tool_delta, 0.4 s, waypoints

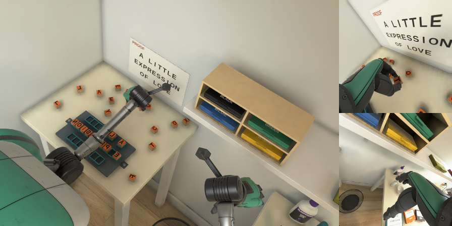R 277 787 354, 0 100 0, 88 0 47, 96, tips 15 -12 123, 21 106 124, 4 106 125, -13 107 122, -28 104 102. L 19 992 832, 19 98 9, 40 0 -92, 6, tips 15 -31 124, 15 -61 125, 7 -44 64, -10 -41 57, -22 -41 52. Base. Camera 1060, 10 77 63, 99 -13 0

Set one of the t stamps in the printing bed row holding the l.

R500500500500500500500 L380511475507500463494t501485495i502514495m500499499r500499499l500499499 B500500500
